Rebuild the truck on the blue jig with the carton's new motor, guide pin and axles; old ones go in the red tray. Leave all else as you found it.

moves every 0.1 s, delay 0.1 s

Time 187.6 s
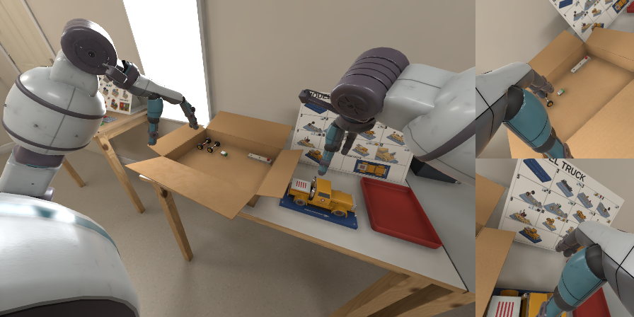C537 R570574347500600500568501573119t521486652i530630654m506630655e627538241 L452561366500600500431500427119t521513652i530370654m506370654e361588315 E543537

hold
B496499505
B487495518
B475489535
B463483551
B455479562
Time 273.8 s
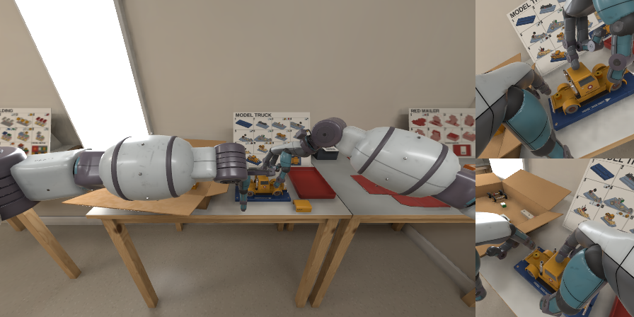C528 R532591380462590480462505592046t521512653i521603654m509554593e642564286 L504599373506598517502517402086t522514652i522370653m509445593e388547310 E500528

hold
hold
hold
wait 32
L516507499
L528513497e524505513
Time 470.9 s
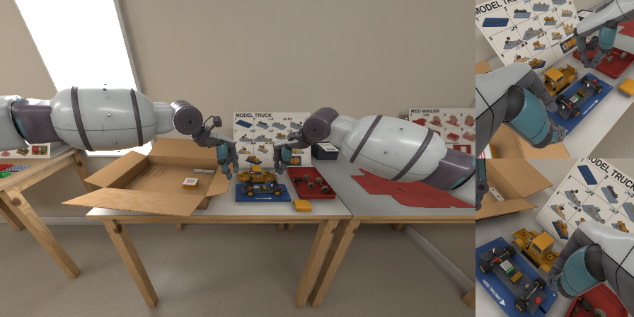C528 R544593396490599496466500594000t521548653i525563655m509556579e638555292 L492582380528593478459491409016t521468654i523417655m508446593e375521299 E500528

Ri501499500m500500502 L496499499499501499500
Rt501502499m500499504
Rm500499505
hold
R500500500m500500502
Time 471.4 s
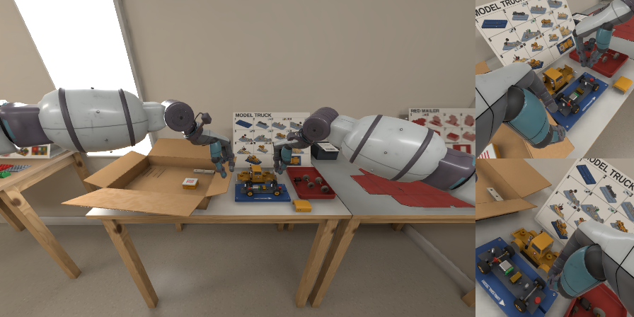C528 R544592396490599496466500594000t521548652i526565655m509555582e638555292 L489580379529593476455491411016t521468654i523417655m508446593e372523297 E500528

Ri500498499
Rm500500501
R500500499
hold
Rm500500501
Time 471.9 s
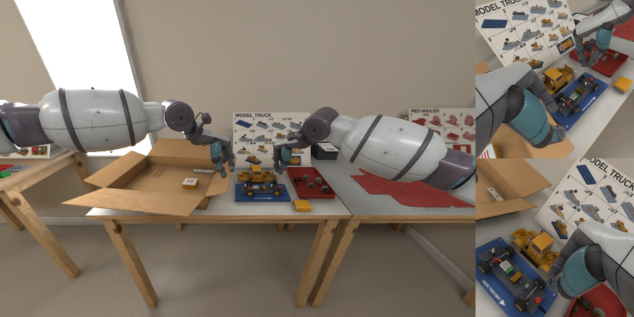C528 R544592396490599496466500594000t521548652i526564655m509555585e638555292 L490580379529593476455491411016t521468654i523417655m508446593e373523297 E500528

hold
Rt500501500i500499500
Rt500491502i499515503m500499512
Rt499468504i500538504m498508539
Rt500453502i502550501m497539562
Rt501452499i505547497m497566555
Rt501468496m499561530
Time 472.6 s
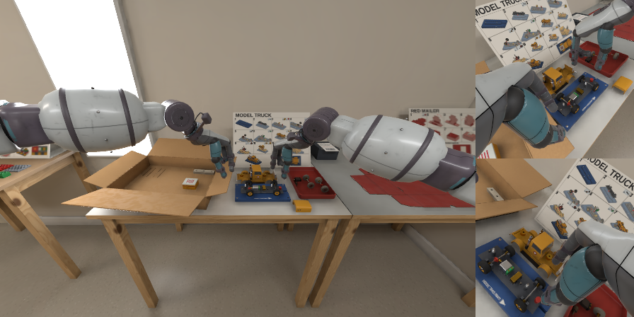C528 R544592396490599496466500594056t520513656i526606659m506573638e638555291 L490580379529593476456491411016t521468654i523417655m508446593e373523297 E500528

Rt501483497i503517496
Rt500491498m500518500
Rm500511500
hold
R498500502t500504501i500496501m500494500
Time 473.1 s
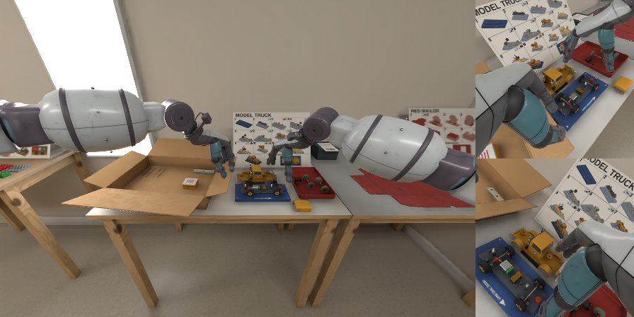C528 R544592396490599496466500594119t521487652i530629654m506629655e638555291 L490580379529593476456491411016t521468654i523417655m508446593e373523297 E500528

R495500506500503500500t500507501i500492501m500489500
R489500513500507499500t500510501i500490500m500489499
R482500522500511498500t500511501i500494499m500491500
R475500529500514498500t500511500m500491500
R472500534500516498500t500511500i500496499m500489500e463492530
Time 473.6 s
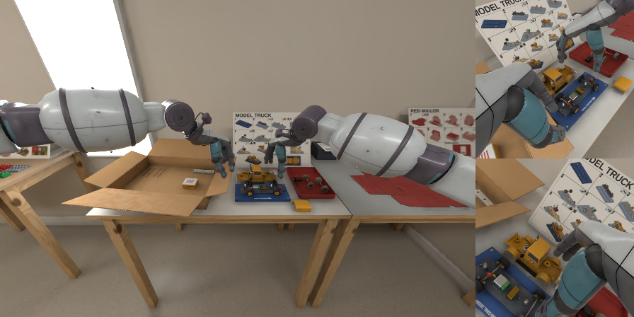C528 R538592403491600497478501597098t522498654i530616655m506616654e632555297 L490580379529593476455491411016t521468654i523417655m508446593e372523297 E500528

R474501532501516498500t500510500i500493500m500495500e463492528
R479504526501513498500t500504500i500490500m500495500
R486509517501509498500t500503500i500496500m500496500
R494512508t500503500i500496500
R499511502t499500500i500500499m500499500
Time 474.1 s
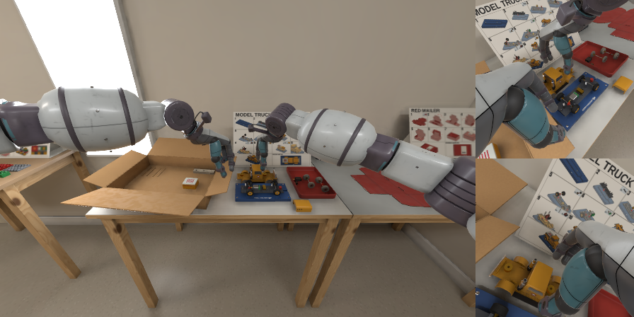C528 R528594415493600498499502600078t522509654i530607655m506607654e615552309 L490580379529593476456491411016t521468654i523417655m508446593e373523297 E500528

R500506500t500504500i500497500m500499500
Rt500501500i500499500
Ri500498500
hold
R499502500
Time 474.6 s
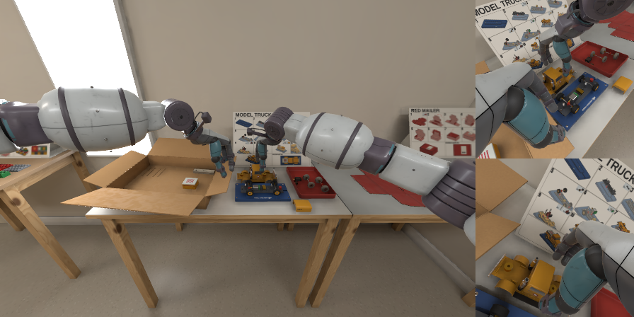C528 R528597416493600499500501600073t522512654i530605655m506605654e614554310 L490580379529593476456491411016t521468654i523417655m508446593e373523297 E500528

R496506501
R493514501
R491524502501499501500
R492530502e497512500
R496528501e498509500
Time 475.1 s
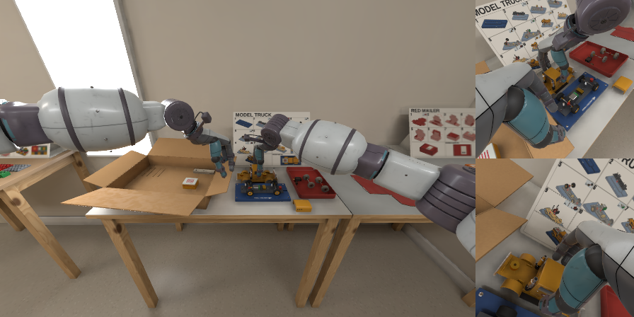C528 R524604416493600499499500600073t522511653i530604654m506605654e613557310 L490580379529593476456491411016t521468654i523417655m508446593e373523297 E500528

R499521500e499509499
R501516500 L500500500
R500509500
R500505500
hold
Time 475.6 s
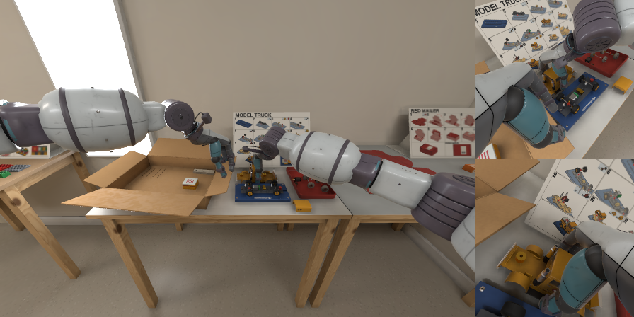C528 R524614417493600500499500600072t522512654i530604654m506605654e612562310 L490580379529593476456491411016t521468654i523417655m508446593e372523297 E500528

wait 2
Rt500502500i500496500m500497500
Rt500504500i500495500m500495500
Ri500495500m500495500
Rt500504500i500495500m500495500
Rt500504500i500495500m500499500
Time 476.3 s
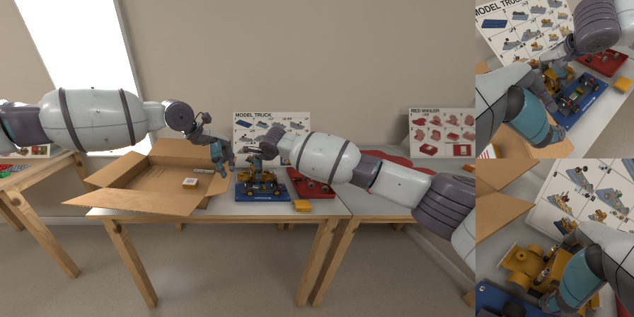C528 R524614417493600500499500600065t522515654i530600654m506601654e612562310 L490580379529593476455491411016t521468654i523417655m508446593e373523297 E500528

Rt500504500i500495500m500501500
Rt500499500i500495500
Rt500502500i500499500m500499500
Rt500510499i500494499m500495499
Rt501520498i500490499m500493499
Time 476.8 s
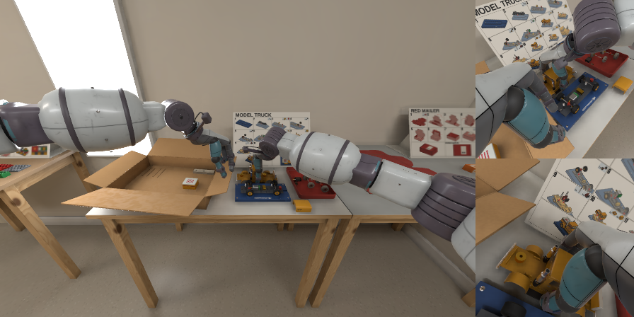C528 R524614417493600500499500600062t522516654i530595655m506600655e612562310 L490580379529593476456491411016t521468654i523417655m508446593e373523297 E500528

Rt501522496i500488498m500492498
Rt501522496i500486498m500490498
hold
hold
R500494500
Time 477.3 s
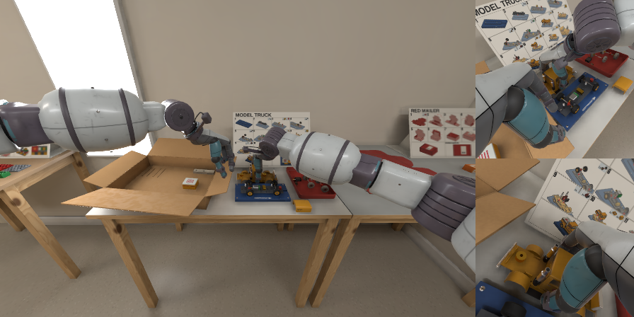C528 R524614417493600500499500600058t522518653i530594654m506599655e612562310 L490580379529593476456491411016t521468654i523417655m508446593e373523297 E500528

R500486500
R500473500
R500465499
R501467494e504483500
R501476486e509486497
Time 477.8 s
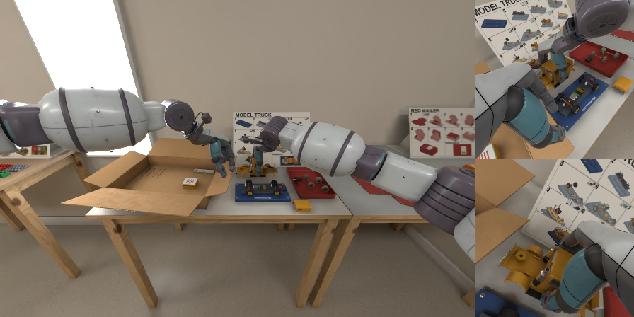C528 R524602416492600500499500600058t522518653i530594654m506599655e612558310 L490580379529593476455491411016t521468654i523417655m508446593e373523297 E500528

R503488473e517494491
R505495461e523499486
R506499454499501500500e527500482
R505500454e524501483
R504506463e519503486
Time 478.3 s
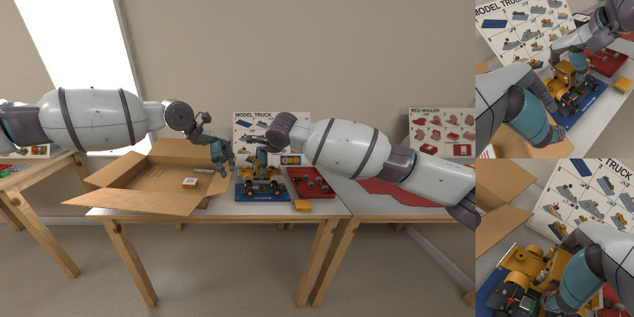C528 R526597401493600500500500600058t522518653i530594654m506599655e622555304 L490580379529593476455491411016t521468654i523417655m508446593e372523297 E500528

R503511476
R501515488
R500514496
R500509500
hold
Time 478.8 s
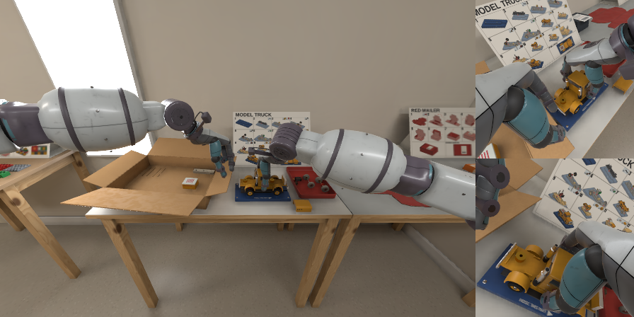C528 R527603389493600499500501600058t522518653i530594654m506599655e628557299 L490580379529593476456491411016t521468654i523417655m508446593e372523297 E500528

R500499500
hold
hold
R501501500501499501500
R501502500502498502500
R501503500
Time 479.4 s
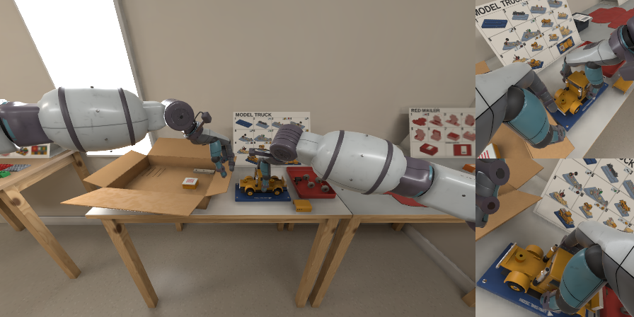C528 R527604389492600500499500600058t522518653i530594654m506599655e629558299 L490580379529593476456491411016t521468654i523417655m508446593e373523297 E500528

R500503500
R500504500
R500504500
hold
hold
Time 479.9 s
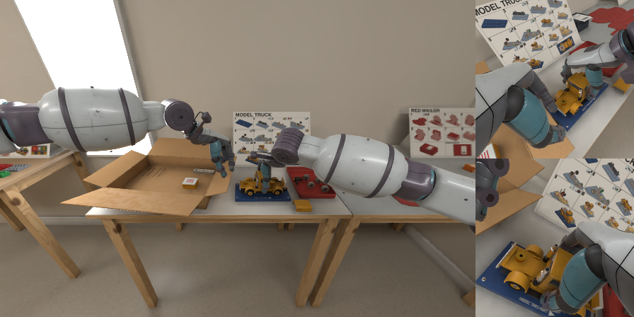C528 R527605390491600501498499600058t522518653i530594654m506599655e630560298 L490580379529593476456491411016t521468654i523417655m508446593e373523297 E500528

hold
R500501500
R499503500
R499504500
R499503500
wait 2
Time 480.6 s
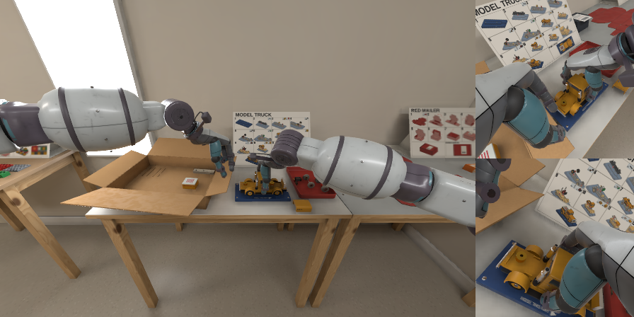C528 R527607390491600501498499600058t522518653i530594654m506599654e629560298 L490580379529593476456491411016t521468654i523417655m508446593e372523297 E500528

Rt500516498i500490498m501492498
Rt500506500i500496500m500497500
Rt500499500i500501500m500501500
hold
Rt500499500i500501500m500502500
R500499500i500501500m500502500
R500493500t500497500i500503500m500504500
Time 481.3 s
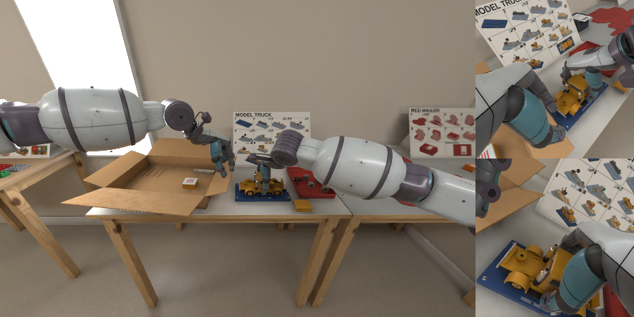C528 R527607390491600501498499600062t522516653i530596655m506600655e629560298 L490580379529593476456491411016t521468654i523417655m508446593e373523297 E500528

R500484500t500494500i500509500m500506500e502490500
R500470500t500493500i500510500m500506500e500484502
R501462500t500496500i500507500e500482502
R502465499499498502500m500501500e502485500
R505474498497495505500m500499500
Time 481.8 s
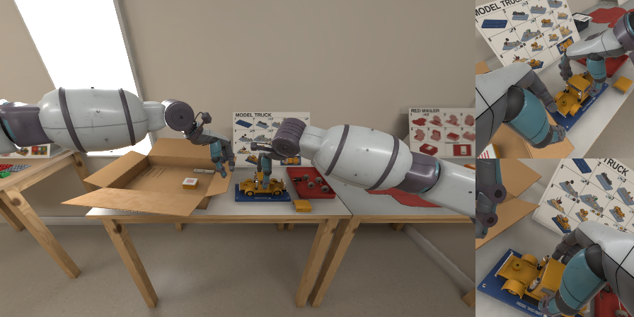C528 R527596390491600501498499600076t522510653i530606655m506607655e629555299 L490580379529593476455491411016t521468654i523417655m508446593e373523297 E500528

R508482497495491508500
R511486496494489510500
R512490495494487512500
R512492495494487513500
R511495495493487512500
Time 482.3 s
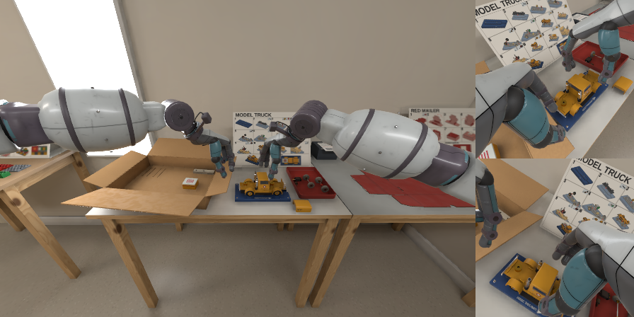C528 R530586387477597491481505598076t522510653i530606655m506606655e635554294 L490580379529593476456491411016t521468654i523417655m508446593e372523297 E500528

R510497496493488511500
R507497498495491509500
R505498499497495506500
R502499499
hold
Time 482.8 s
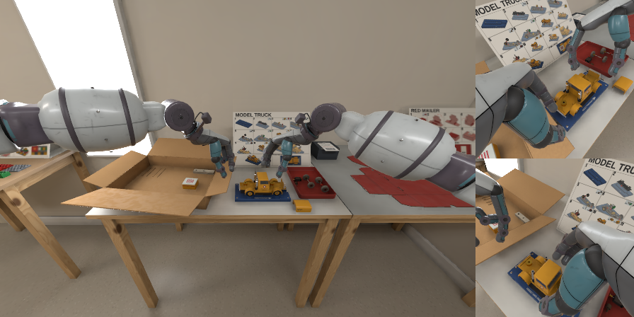C528 R534583385464590477463509592076t522510653i530606655m506606655e638558290 L490580379529593476456491411016t521468654i523417655m508446593e372523297 E500528

hold
hold
Rt500499500i500501500m500499500
Rt500494501i498507501m500485495
Rt500486501i495516501m501460475
Rt500481499i493519499m502453453
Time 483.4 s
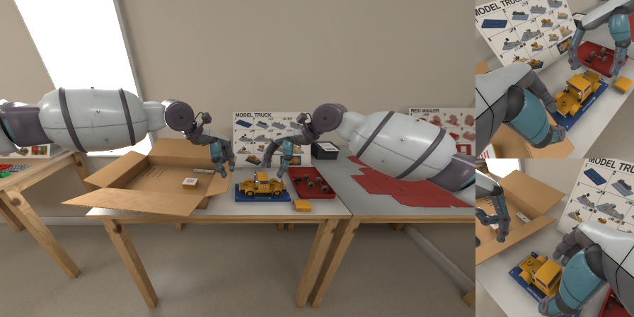C528 R534583385464590476463509592078t522506654i529611655m506597652e639558290 L490580379529593476456491411016t521468654i523417655m508446593e373523297 E500528

Rt500483498i494515497m503466448
Rm502486464
hold
Rm500499494
hold
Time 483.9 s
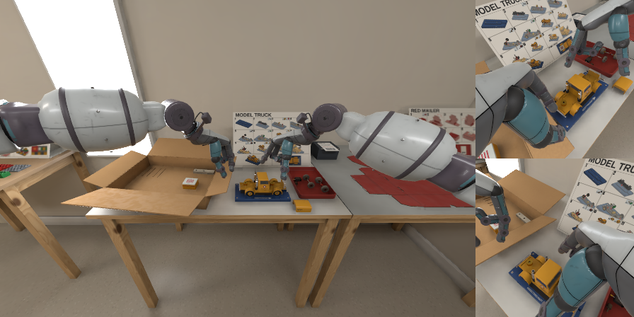C528 R534583385464590476463509592085t521487652i522629653m509554595e639558290 L490580379529593476455491411016t521468654i523417655m508446593e373523297 E500528

R499502497500499500500t500507501i499497501 L501500499501499500500t501502500i500498500
R497505492t500511502i499493502e503499497 L503501498502497501500t500505500i499494500
R495507489499500500500t500513501i500490502 L507503496504494503500t500509500i499491500
R495507488499500500500t500512500i500489501 L511504494506490506500t500511500i499489500e507478500
R496507490t500510500i500490500 L514505492508487507500t500512499i499489499e512474502
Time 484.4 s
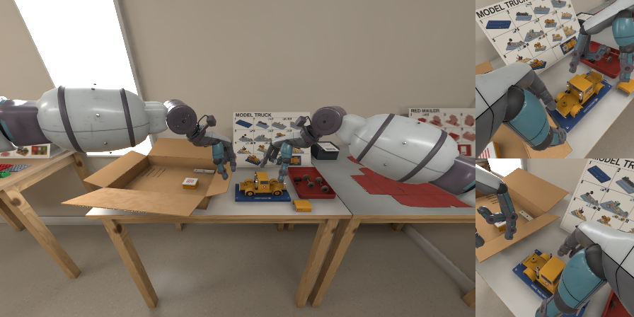C528 R533585381464590475462510592068t522499654i522620655m508554593e640558289 L492581378528594482462493408026t521474654i522410655m508446593e373521297 E500528

R499503495t500509500i500490500 L515505491510486508500t500512499i499489499
Ri500490500 L516506491511486508500t500511500i499489500
Rt500504500i500491500 L516506491511485508500t500511500i500489500
Rt500503500i500497500 L516510491510485508500t500511500i500489500
Ri500497500 L516513492510486508500t501512500i501489500e532491518
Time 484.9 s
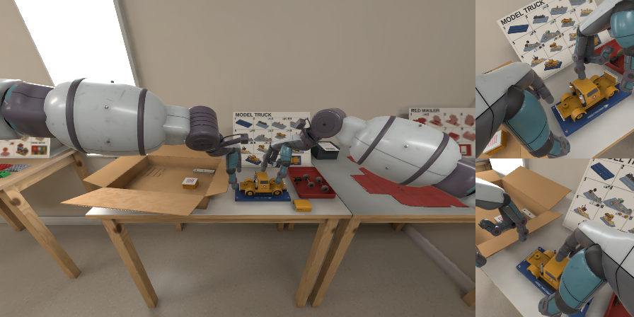C528 R532586379464590475462510592051t522509654i522606655m508554593e640559288 L498583375518598503485506401049t521489653i521394655m508446593e381510300 E500528

Rt500503500 L513520494508488507500t500512500i500489500e530497518
Rt500503500i500496500m500500499 L508527496506492505500t500512500i500489500e524506516
Rt499500500i500500499m500501500 L504530498503496503500t500511500i500489499e516513513
Rt500502500i500499500 L501525499501498501500t500510499i500491498e508511508
Rt500500499i500501500m500500501 L500516500e502508504
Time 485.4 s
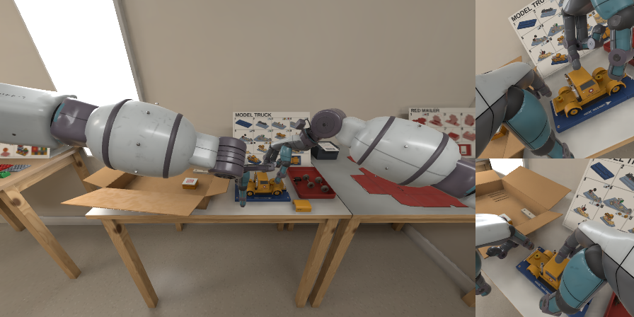C528 R532587379464590475462510592046t521512654i522602655m508555593e640559288 L503596373507598517502517402079t521509653i521375654m508446593e393512308 E500528

L500507499
hold
hold
Rt500500501
R500504500
R500510500
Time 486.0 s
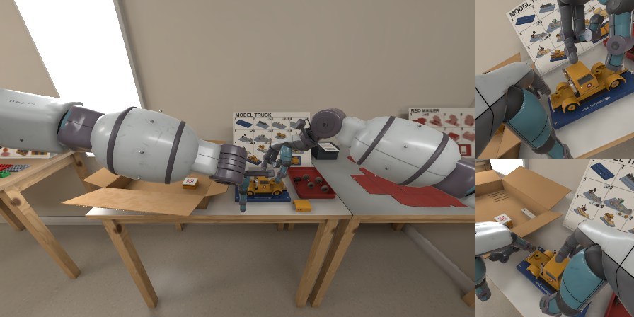C528 R532586379464590475462510592046t522513653i522603655m508554593e640559288 L503599373507598518502518402086t521514652i521370653m508446593e394514309 E500528

R500514500
R500514501
R500510500
R500509499500500500500
Ri499502500
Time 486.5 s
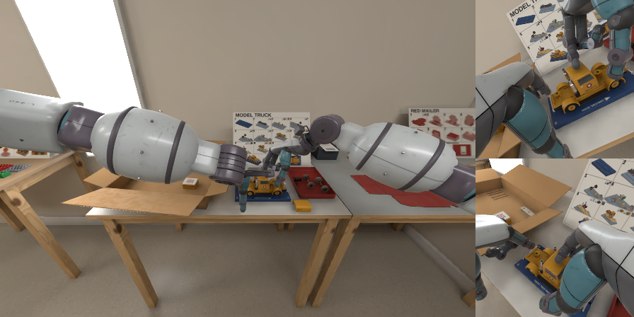C528 R532591380464590476462509592045t522513654i522602655m508554593e641561288 L503599373507598518502518402086t521514652i521370653m508446593e394514309 E500528

hold
Ri498502500
L501503500
L503508496500500501500
Ri498503500 L504513497
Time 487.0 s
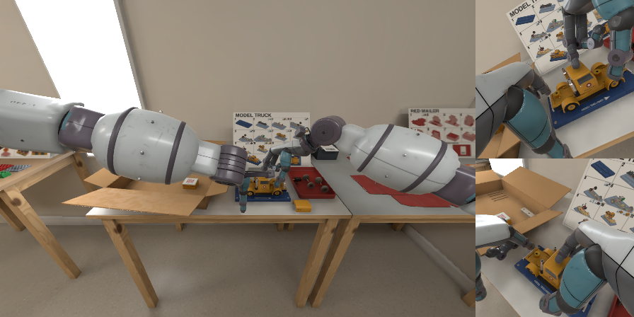C528 R532591380463590478462507592045t522513654i522602655m508554593e641562287 L503599373507598518502518402086t521514652i521370653m508446593e394514310 E500528

L504515502
L503513508
L502508511i501500500
Ri499503500 L503506511e506501503
R500508502 L507505510i504501501e509500504
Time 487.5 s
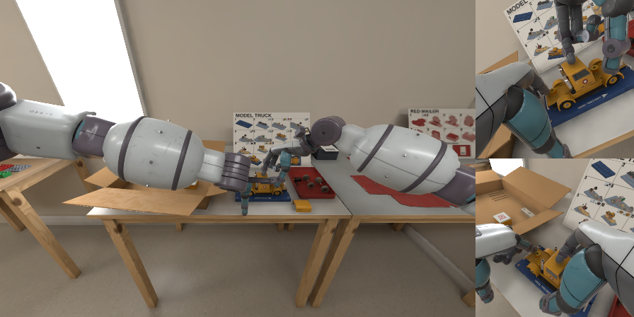C528 R532591380463590478462507592046t522513654i521603655m508554593e641562287 L505604375506598519503519402086t521514652i519370652m508446593e397518312 E500528

L511505506e509498504
L512504502i505501501e509499504
Ri499504500 L511503497i505504502
Ri499505500 L509502493
L505503490i501505502
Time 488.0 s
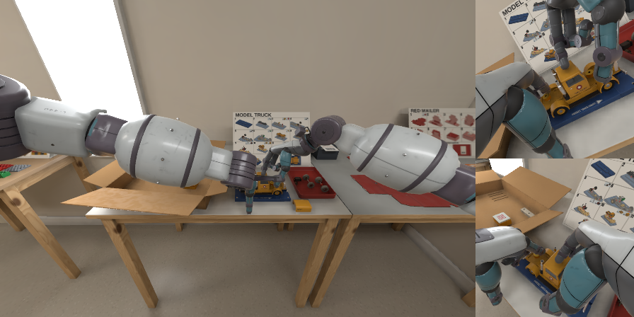C528 R532590380463590478462507592045t522513654i522602655m508554593e641562287 L509604376506598519502519402087t521514652i524368652m508446593e401517314 E500528

L500502490i499504501
Ri498505500 L498498491
L499490493i498500500
L495489496i497497498e495490495
L484494501i498494498e487494492
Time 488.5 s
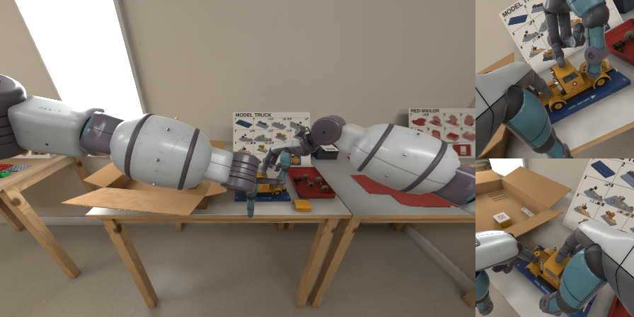C528 R532590380463590478462507592045t522513654i522602655m508554593e641562287 L510602371506598518502518402083t521514652i524376655m508446593e400516313 E500528

Ri498506500 L482504505e485501493
L491512508e494507499
L500514509e502507503
L503508511
L504507511i502499500
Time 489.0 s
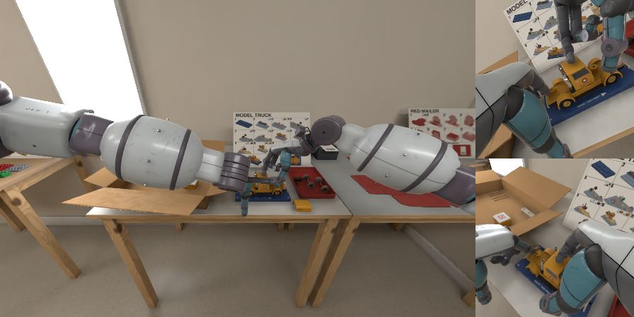C528 R532590380463590478462507592046t522513654i521603655m508554593e641562287 L505603374506598519502519402085t521514652i519371653m508446593e397516312 E500528

L507506510i503499500
L511505506
R500508501 L513504502i504502501
L512503497
Ri499507500 L509503493i504505502
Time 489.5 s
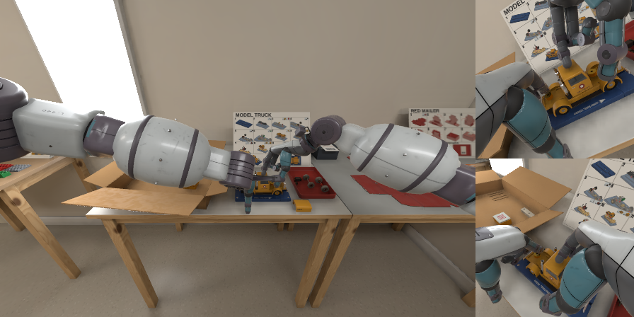C528 R532590380463590478462507592045t522513654i521602655m508554593e641562287 L508604377506598519503519402088t521514652i521367651m508446593e400518313 E500528

L505503491i502505502e504498501
L501503490i500505502e499496499
L499498490
L499491492i498499499
L494490496i497498499
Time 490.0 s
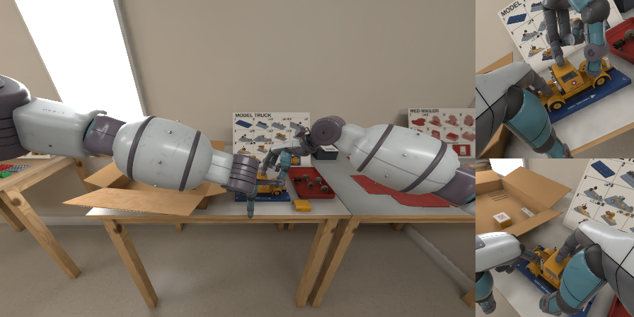C528 R532591380463590477462507592046t522513654i522603655m508554593e641562287 L510604372506598518501518402084t521514652i525374654m508446593e401517314 E500528

L484494501i497497499
Ri498507499 L482503505e486500493
L492512508e495504499
L501513509i500497499e505507504
L503508511e504503503
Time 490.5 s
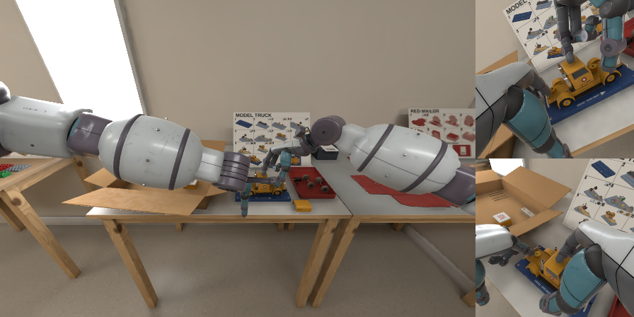C528 R532591380463590478462507592046t522513654i521604654m508554593e642562287 L505603373506598518502518402085t521514652i520373653m508446593e396516311 E500528

Ri499506500 L503507511i502496499
L506507511
L511505508i504498500
Ri500506500 L513504503i505500501
L511502497i505503502
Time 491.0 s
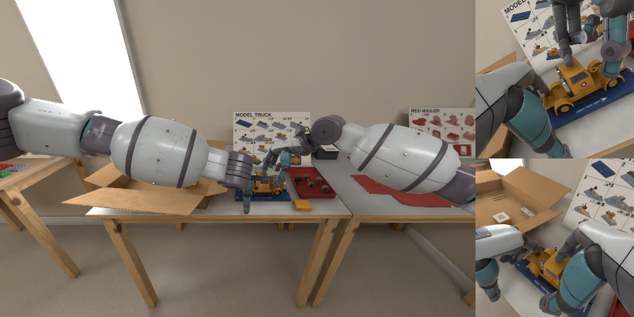C528 R532590380463590477462507592046t522513654i521603654m508554593e641561287 L507604377506598519503519402088t521514652i520366651m508446593e399517313 E500528

L509502493
L505502491i502506502
Ri498506500 L501502490i500507502
L499498491e499494498
L499491492i498505502
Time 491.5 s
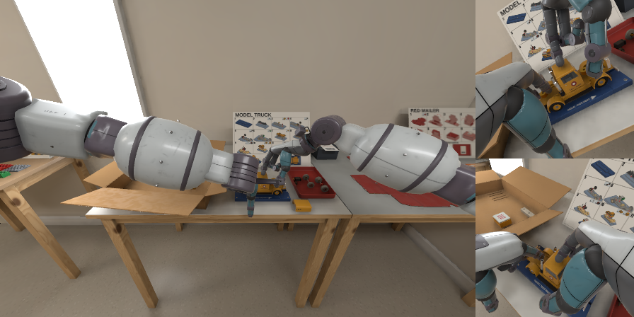C528 R532590380463590477462507592046t522513654i522603654m508554593e641562287 L510604373506598518502518402087t521514652i526369652m508446593e401518314 E500528

Ri498506500 L494489495i497503501
L484495500i497500500
Ri498506500 L482504506i498498499
L491512508i499497499e496504499
L501513509
